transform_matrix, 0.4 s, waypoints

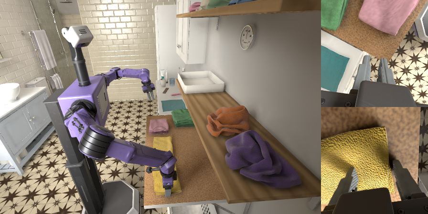R 455 -391 877, 1 8 -100, -7 -99 -8, 64. L 440 286 1072, 20 -6 -98, -96 -19 -19, 17. Base. Camera 375 -940 1647, 10 88 -47, 99 -13 -3
right matrix: 0.998 -0.070 0.007 0.455 -0.071 -0.994 0.081 -0.391 0.001 -0.081 -0.997 0.877; gripper: 0.064
left matrix: 0.180 -0.963 0.202 0.440 -0.979 -0.194 -0.056 0.286 0.093 -0.188 -0.978 1.072; gripper: 0.017
base: 0.000 0.000 0.000

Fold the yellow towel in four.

right matrix: 0.998 -0.070 0.006 0.454 -0.070 -0.995 0.071 -0.391 0.001 -0.071 -0.997 0.875; gripper: 0.059
left matrix: 0.180 -0.963 0.202 0.440 -0.979 -0.194 -0.056 0.285 0.093 -0.188 -0.978 1.072
